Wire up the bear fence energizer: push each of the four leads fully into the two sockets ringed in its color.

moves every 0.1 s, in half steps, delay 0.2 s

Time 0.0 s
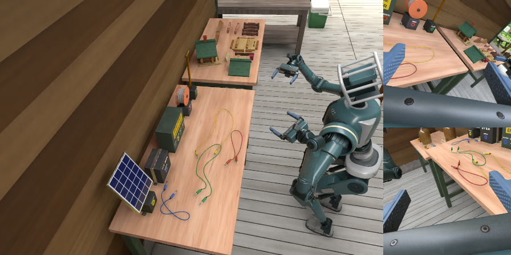C544 R616758612440516422421500561110e698805655 L587740504447509584578466552110e611809445

hold
R500496500 L500496500
R500486500e500486500 L500486500e500486500
R500472500e500472500 L500472500e501472503
R500460500e500460500 L500460500e500460500
R500450500e497454501 L500450500e498450495
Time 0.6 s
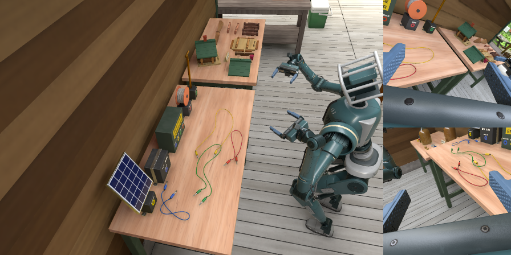C544 R616756612440516422421500561110e697804655 L587738504447509584578466552110e611808444

R500450500e497452501 L500450500e498448495
R500454500e499456502 L500454500e499454497
R500462500e500460500 L500460500e500462500
R500462500e500462500 L500462500e501464503
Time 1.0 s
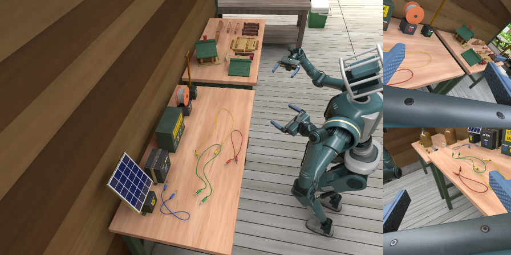C544 R616746612440516422421500561110e697794655 L587727504447509584578466552110e611798444

R500458500e500460500 L500460500e500460500
R500462500e500462500 L500462500e500462500
R500464500e500462500 L500462500e500462500
R500462500e502462501 L500462500e500462500
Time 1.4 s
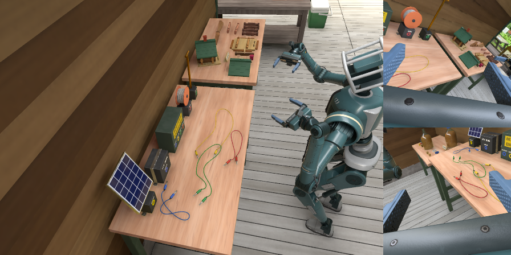C544 R616736612440516422421500561110e697785655 L587718504447509584578466552110e611789444

R500462500e500462500 L500462500e500464500
R500464500e501464498 L500464500e501466503
R500470500e505466498 L500472500e503472508
R500484500e505480498 L500484500e503486508
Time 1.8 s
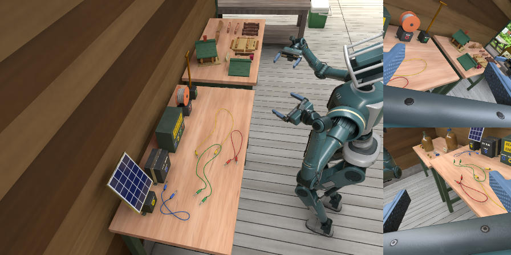C544 R616728612440516422421500561110e697777655 L587710504447509584578466552110e611780444

hold
hold
hold
hold
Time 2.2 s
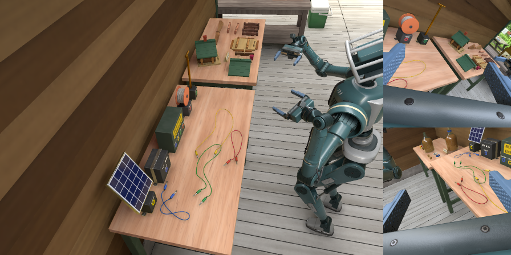C544 R616726612440516422421500561110e698772655 L586707504447509584578466552110e611777445

hold
hold
B502503501
B504506502
B505509503
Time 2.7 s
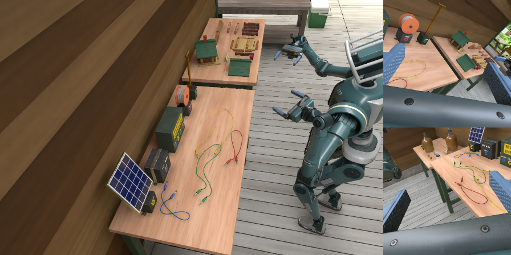C544 R616725612440516422421500561110e698772655 L586707504447509584578466552110e611776445

B507511504
B508514505
B510517506
B512520507
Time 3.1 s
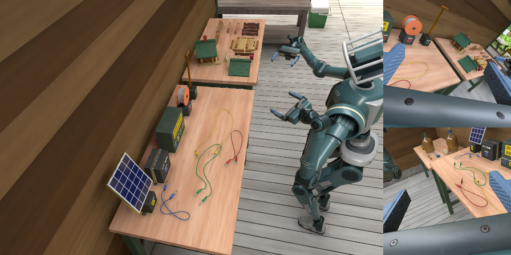C544 R610725609441516421420500560110e693772653 L582707501446509584577466553110e608776442

B514522508
B515525508
B516527509
B517529510
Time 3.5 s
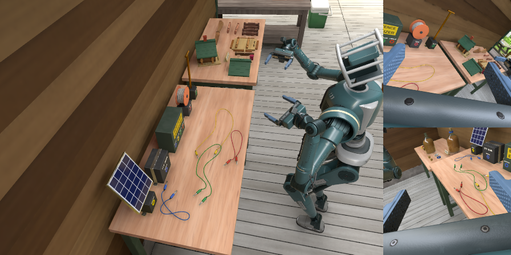C544 R599725602443516420419500558110e681772649 L573707494444509583576466555110e601776436

B518530511
B519532511
B520534512
B521536513
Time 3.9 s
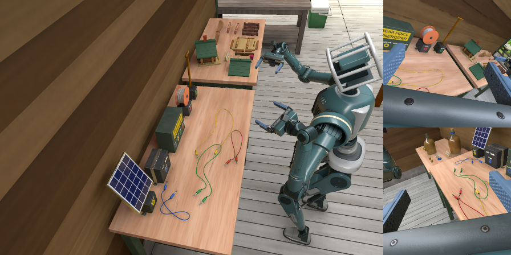C544 R583725592445516418417500556110e665772642 L561707483442509581574466557110e591776427

B522537513
B523538513
B523539513
B523539513
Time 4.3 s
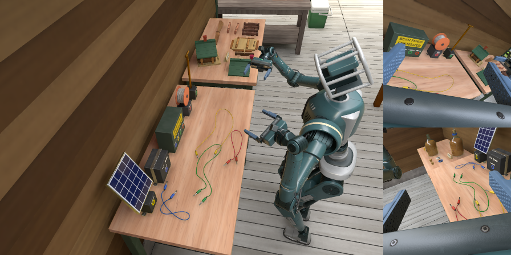C544 R565725580448516416415500552110e644772632 L547707470439509579572466560110e579776415

B523539514
B523540514
B524540514
B524539513
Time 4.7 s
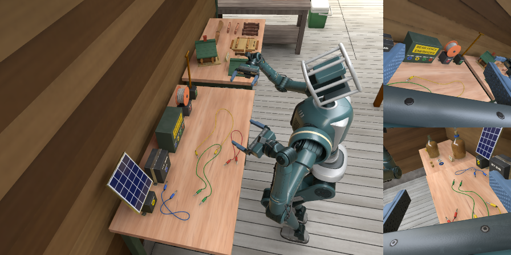C544 R545725565452516414413500549110e622772621 L531707455436509576570466563110e566776401

B523538513
B522538513
B522537513
B521536513
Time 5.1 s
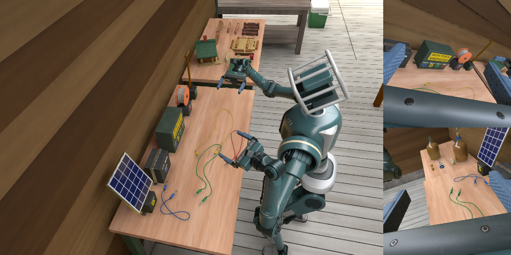C544 R526725550456516412411500545110e601772609 L517707439433509573567466566110e553776387

B520535512
B520533512
B519531511
B517529510
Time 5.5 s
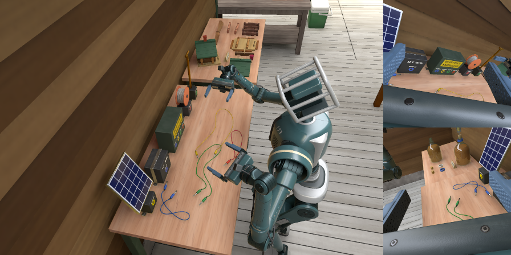C544 R509725535459516410409500542110e581772597 L504707424430509571564466568110e543776373

B516527509
B515525509
B514523508
B512520507
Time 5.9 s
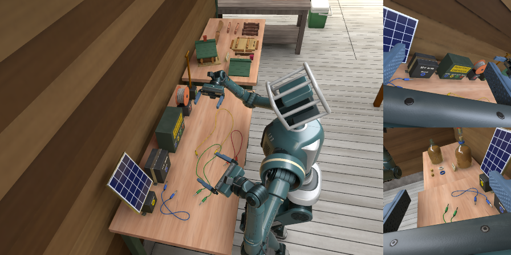C544 R496725523462516409408500539110e566772586 L495707411428509568562466570110e534776361

B510517506
B509514505
B507512504
B505509503
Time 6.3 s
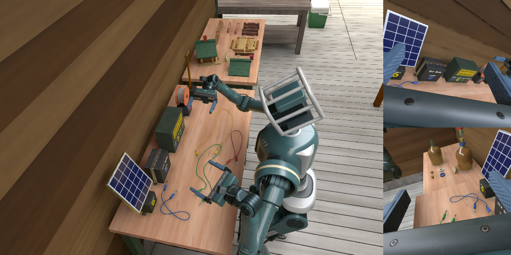C544 R487725514464516408407500537110e555772579 L488707403426509567561466572110e529776353

B504506502
B502503501
hold
B500501500
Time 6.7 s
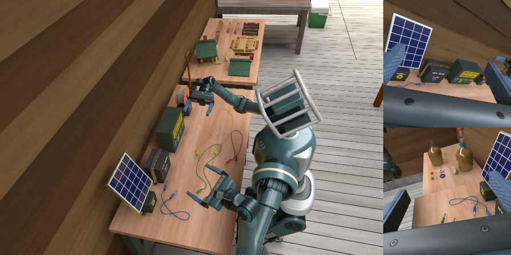C544 R483725511464516408407500536110e550772575 L485707399426509566560466572110e526776349

B501502501
B502502501
B502503501
B502504501
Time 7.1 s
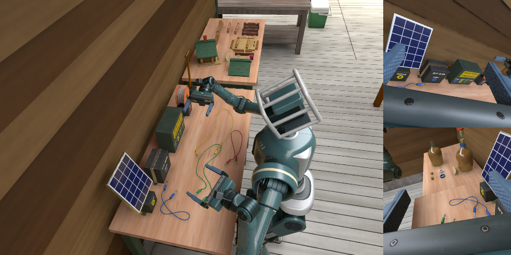C544 R483725510465516408407500536110e550772575 L485707399426509566560466572110e526776349

B503505502
B504505502
B504506502
B504507502
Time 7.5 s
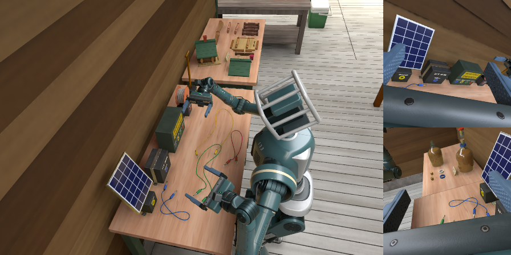C544 R481725508465516408407500536110e548772573 L484707397425509566560466572110e525776347

B504507502
B504507503
B505508503
B505508503
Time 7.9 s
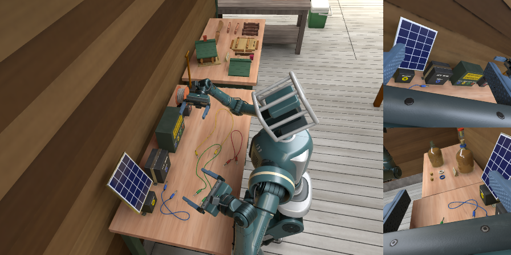C544 R478725505466516408406500535110e544772571 L482707394425509565559466573110e523776345

B505509503
B505509503
B506509503
B506509503
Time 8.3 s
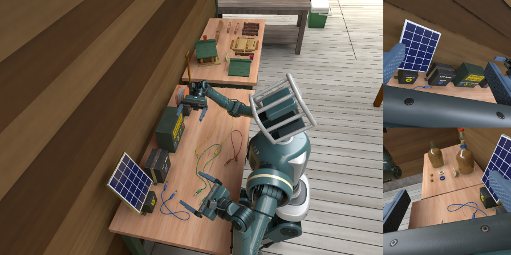C544 R474725502466516407406500534110e540772568 L479707390424509565559466573110e521776341

B505509503
B505509503
B505509503
B506509503
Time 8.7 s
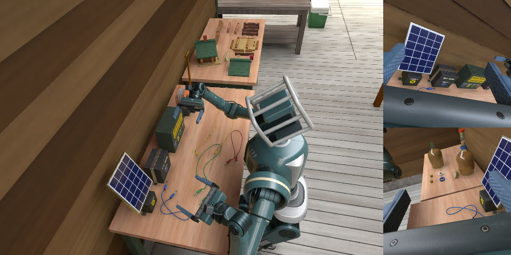C544 R471725497467516407406500533110e536772564 L476707386424509564558466574110e518776338

B505509503
B505508503
B505508503
B505507503
